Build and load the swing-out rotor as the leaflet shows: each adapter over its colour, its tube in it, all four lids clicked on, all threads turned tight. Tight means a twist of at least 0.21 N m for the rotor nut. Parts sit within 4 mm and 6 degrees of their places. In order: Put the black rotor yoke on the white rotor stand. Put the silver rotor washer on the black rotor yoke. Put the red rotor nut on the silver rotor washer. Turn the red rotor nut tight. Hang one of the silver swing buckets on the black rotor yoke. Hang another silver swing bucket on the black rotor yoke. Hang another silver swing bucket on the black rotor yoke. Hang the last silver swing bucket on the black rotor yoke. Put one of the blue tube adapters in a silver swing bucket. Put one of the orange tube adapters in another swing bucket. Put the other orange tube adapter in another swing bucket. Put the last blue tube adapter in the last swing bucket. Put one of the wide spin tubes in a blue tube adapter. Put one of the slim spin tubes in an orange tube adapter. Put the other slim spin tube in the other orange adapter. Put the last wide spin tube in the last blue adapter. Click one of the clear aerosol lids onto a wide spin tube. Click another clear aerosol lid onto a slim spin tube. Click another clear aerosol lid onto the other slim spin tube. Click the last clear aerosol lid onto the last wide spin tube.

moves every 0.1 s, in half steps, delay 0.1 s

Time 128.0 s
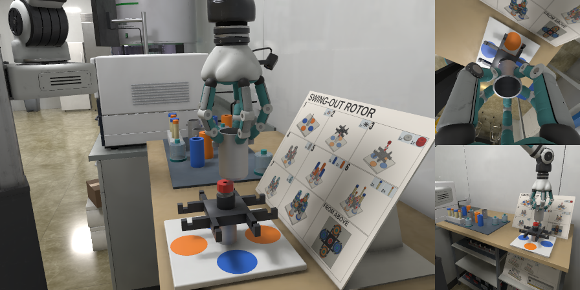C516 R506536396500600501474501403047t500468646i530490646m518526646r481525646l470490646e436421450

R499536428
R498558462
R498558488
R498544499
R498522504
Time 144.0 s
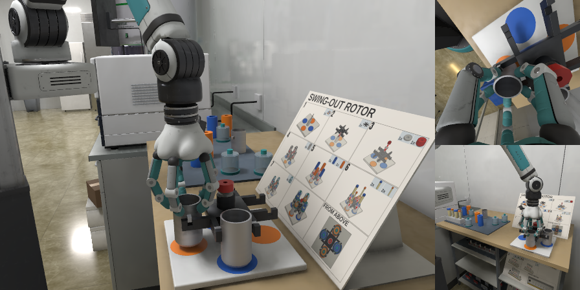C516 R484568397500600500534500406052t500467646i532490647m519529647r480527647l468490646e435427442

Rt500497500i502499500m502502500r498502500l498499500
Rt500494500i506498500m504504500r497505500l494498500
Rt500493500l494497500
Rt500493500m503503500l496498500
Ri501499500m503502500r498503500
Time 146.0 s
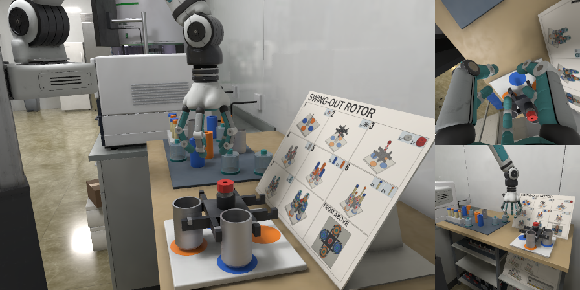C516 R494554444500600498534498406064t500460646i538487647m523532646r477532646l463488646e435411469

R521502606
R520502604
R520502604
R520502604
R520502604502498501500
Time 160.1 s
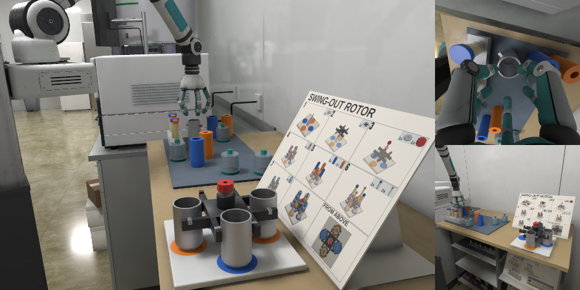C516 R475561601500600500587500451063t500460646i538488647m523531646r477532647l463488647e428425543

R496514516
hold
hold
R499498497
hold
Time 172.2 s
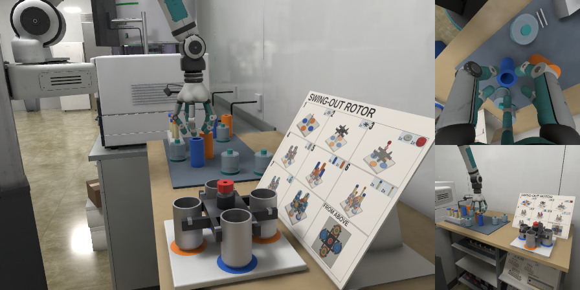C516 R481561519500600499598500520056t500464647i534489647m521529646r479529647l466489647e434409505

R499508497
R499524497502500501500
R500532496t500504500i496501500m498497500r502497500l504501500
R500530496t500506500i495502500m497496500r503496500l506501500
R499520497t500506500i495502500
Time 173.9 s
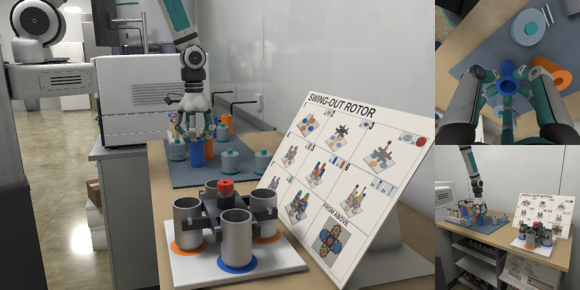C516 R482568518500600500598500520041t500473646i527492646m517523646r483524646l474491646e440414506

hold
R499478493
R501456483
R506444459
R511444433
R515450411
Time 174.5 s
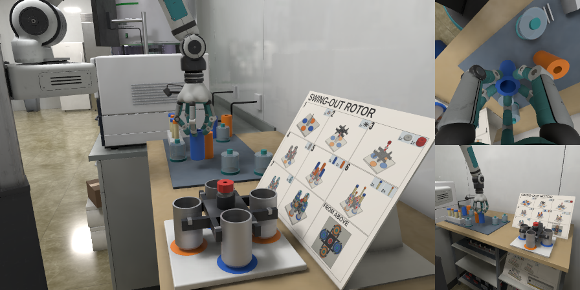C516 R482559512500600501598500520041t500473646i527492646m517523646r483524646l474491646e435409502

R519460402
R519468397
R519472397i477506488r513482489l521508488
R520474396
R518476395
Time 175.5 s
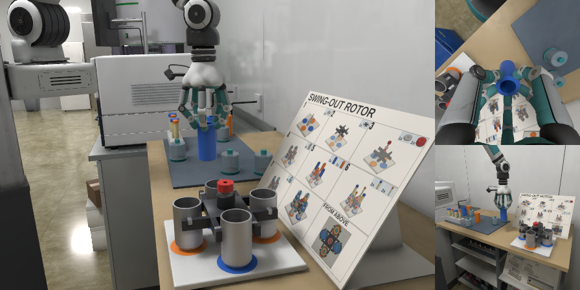C516 R492543456500600501598500520041t500473646i527492646m517523646r483524646l474491646e428404477

R519474397
R517476397500500500500
R517476397
R519474397
R518474399
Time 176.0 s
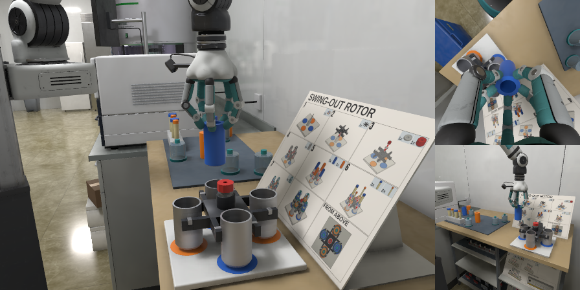C516 R498537427500600502598500521041t500473646i527492646m517523646r483524646l474491646e429408465

R516474398
R516474398
R518476399
R518480399r512481489
R516488398
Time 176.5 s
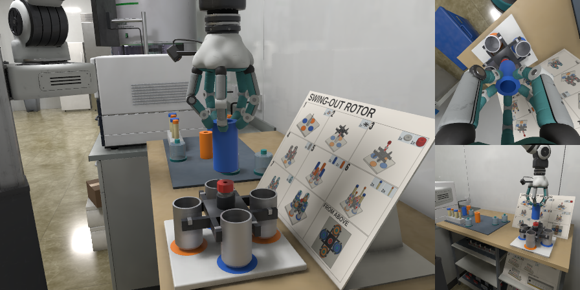C516 R503530399500600502598500521041t500473646i527492646m517523646r483524646l474491646e432416453

R516500405
R511532437
R504560474
R500562496
R497544501
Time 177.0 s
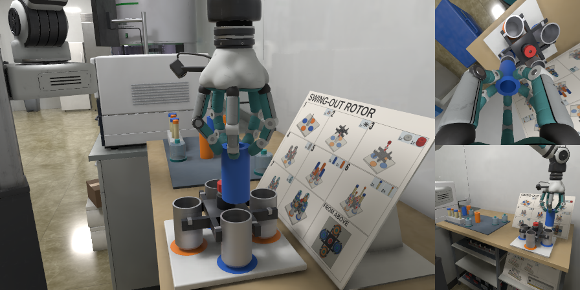C516 R506538381499600502598500520041t500473646i527492646m517523646r483524646l474491646e438429442

R497522503
hold
hold
R499498502
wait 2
R498498504
hold
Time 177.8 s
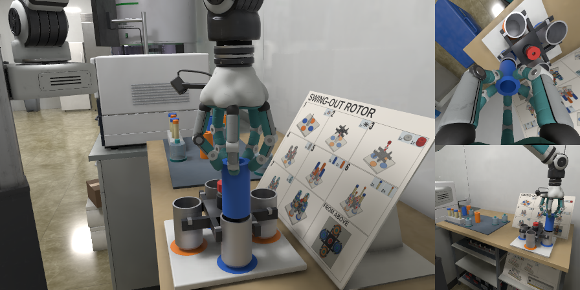C516 R506543381500600501598500520041t500473646i527492646m517523646r483524646l474491646e439432440

hold
hold
R497502503
R496508505498500499500
R498510504
R498510504
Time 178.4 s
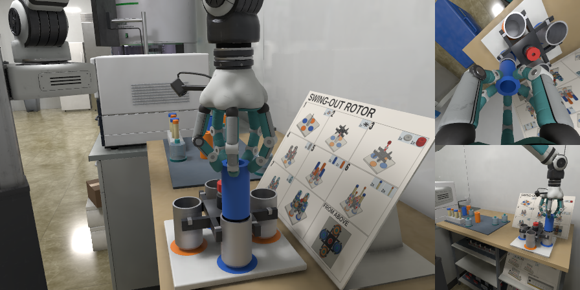C516 R506544382500600501598500520041t500473646i527492646m517523646r483524646l474491646e439432441

R497516501t500515493i477505488
R497524501
R497536501
R497544501
R497546501
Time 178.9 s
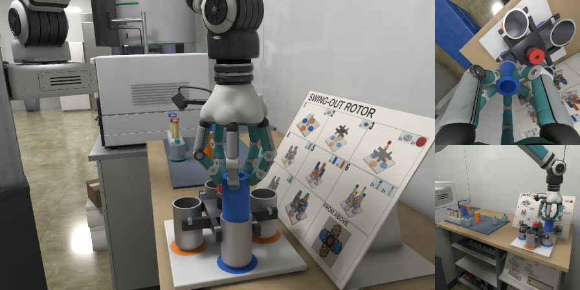C516 R506551382500600500598500521041t500473646i527491646m517523646r483524646l474491646e441435439

R499542502t500512495i482504492m489486492r509485493l516506492
R499536502t500504499i494501498m496495498r503495498l506502498
R499528502t500499500i501500500m501500500r500501500l499500500
R497520501m501500500
R497514501m500501500r500501500
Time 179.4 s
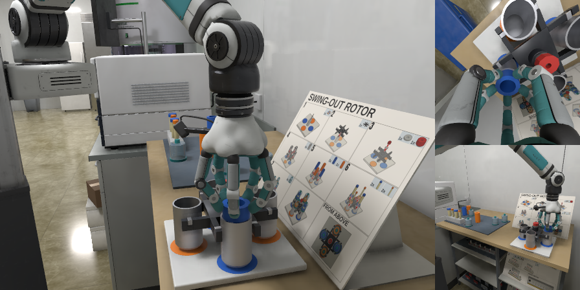C516 R506562382500600501598500520043t500472647i528491647m518524647r482524647l473491647e443441437

Rt500500499i500500499m500501499l500500499
Rt500497499i502499499m501502499r498502499l498499499
Rt500493500i506498500m504505500r496505500l493498500
Rt500493500i506498500l493498500
Rt500496500i503499500m502503500r498502500l495499500
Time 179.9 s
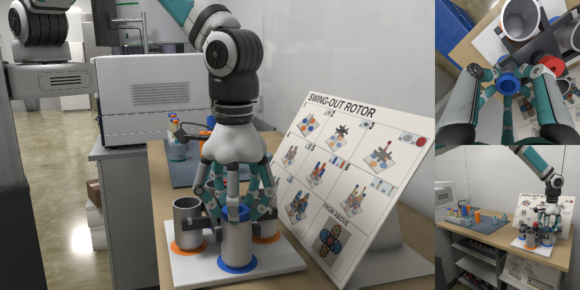C516 R506564382500600500598500520050t500468646i531490646m519527646r481527646l470490646e444442437

R499482502t500499500
R498460504r500499500
R498442525500502500500
R497438553500504500500
R499452580500506500500
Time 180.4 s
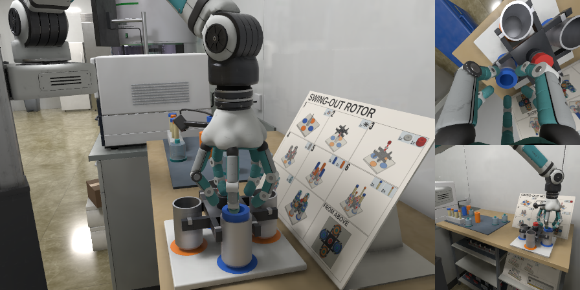C516 R506557384500600500598500520056t500464646i534489646m521529646r479529646l465489646e442437439

R500474600500506500500
R499488606500506500500
R499496608502508501500
R499500608502508501500
R499500608502508501500
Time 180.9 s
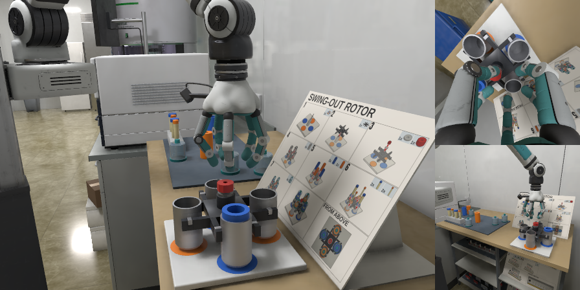C516 R506551410500600500599500514056t500464646i534489646m521529646r479529646l465489646e440423453

R498500610500508500500
R498500610500508500500
R499500608502506501500
R499502608502506501500
R499502608500508500500
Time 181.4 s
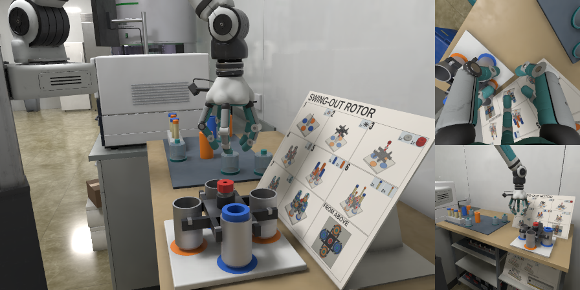C516 R507551440500600500600500506056t500464646i534489646m521529646r479529646l465489646e440416467

R499500608501508498500
R499500608503508499500
R499500608502506501500
R497502607502506501500
R497500607500508500500
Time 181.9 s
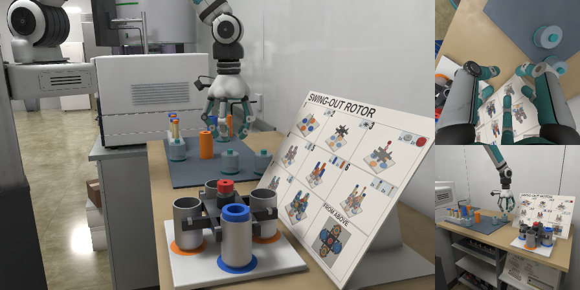C516 R507552470500600500600500499056t500464646i534489646m521529646r479529646l465489646e441413481

R497500607500508500500
R499500606503508499500
R499502606503508499500
R499500606502506501500
R499500606500506500500
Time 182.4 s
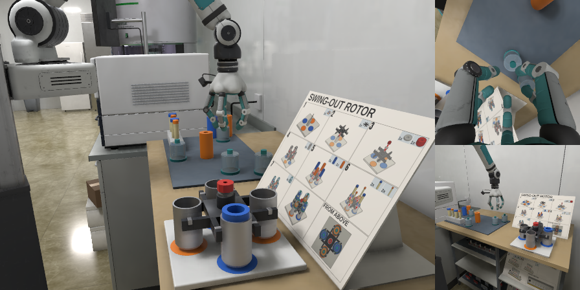C516 R507553500500600500600500491056t500464646i534489646m521529646r479529646l465489646e441413494

R498502605500508500500
R498502605503508499500
R499500606503508499500
R499500606502508501500
R499502606502506501500
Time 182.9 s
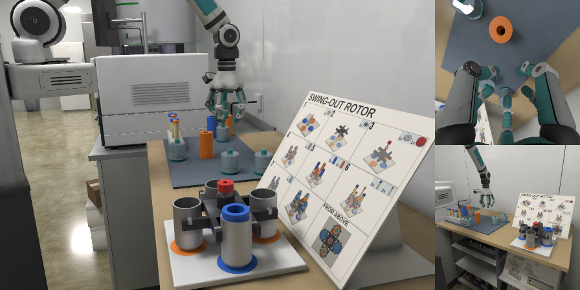C516 R508553529500600500599500484056t500464646i534489646m521529646r479529646l465489646e442416508

R499502606501506498500
R499502606501508498500
R499500606502508501500
R499500606502506501500
R499502606502506501500
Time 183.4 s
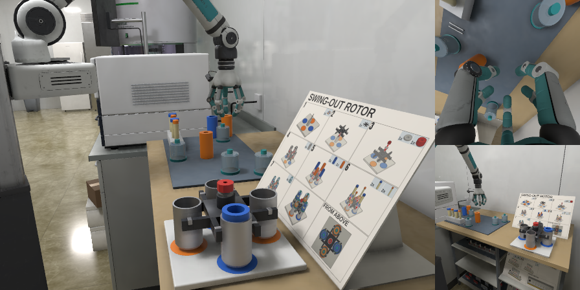C516 R508554559500600499597500477056t500464646i534489646m521529646r479529646l465489646e442423523

R500502604503508499500
R498500603501508498500
R498500603500508500500
R500502604502508501500
R500506604503508499500
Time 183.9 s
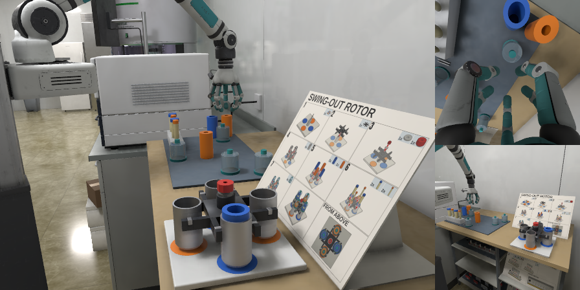C516 R508555589500600499596500470056t500464646i534489646m521529646r479529646l465489646e443434537

R500510595503506499500
R500514584500506500500
R500518563
R499522539503502499500
R499514517
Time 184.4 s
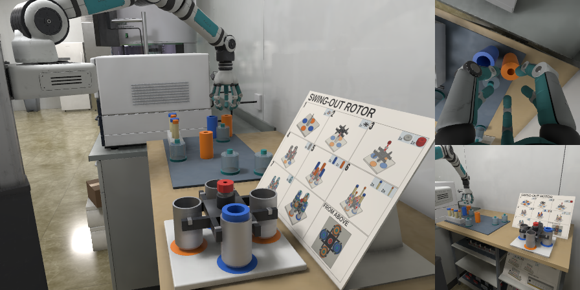C516 R508559614499600499594500465056t500464646i534489646m521529646r479529646l465489646e443452549

hold
hold
hold
hold
R500498496
R500498494
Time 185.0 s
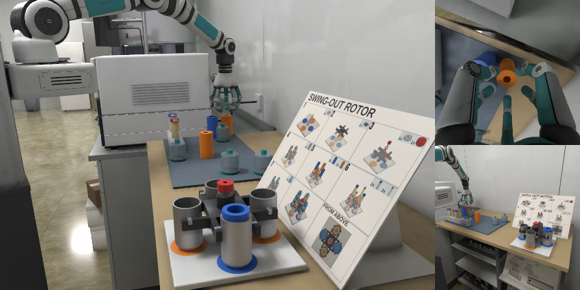C516 R508561617500600500593500464056t500464646i534489646m521529646r479529646l465489646e443455550

R500498494
hold
hold
R498514495
R498530495500502500500t500501500i499500500r501499500l501500500
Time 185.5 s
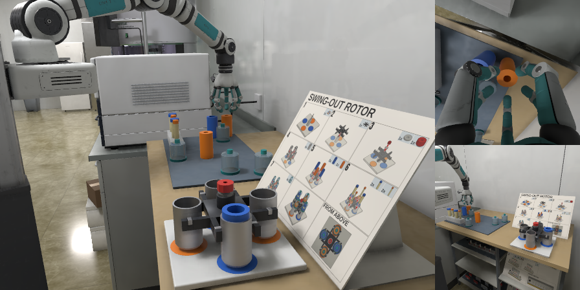C516 R509561616500600500593500464056t500464646i534489646m521529646r479529646l465489646e443455550

R498534495t500504500i496501500m498497500r503496500l504501500
R500526496
Rt500504500i496501500r503496500l504501500
R500502496t500504500i496501500m498497500r503496500l504501500
Rt500504500i496501500m498497500r503496500l504501500
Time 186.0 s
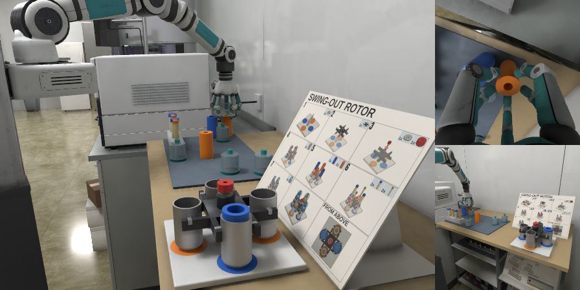C516 R508569616500600500593500464049t500468646i531490646m520527646r481525646l469490646e444459551

Rt500504500i496501500m498497500r501498500l504501500
Rt500499500i501500500m498497500r500500499l504501500
Rt500501500i499500500m500501500r501499499l500501500
Rt500506498i491503497m495494497r507491496l508503497
Rt500513495i482506492m490486493r512484492l516505492
Rt500516492i477508488m486481489r515480488l522507488
hold
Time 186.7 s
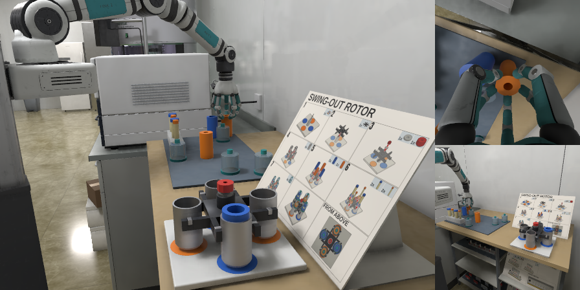C516 R508569616500600500593500464041t500472646i528491646m517524646r483523646l474491646e444459551

R499496497m488483490
Rl520507490
Rr514480488
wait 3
R499494497
hold
hold
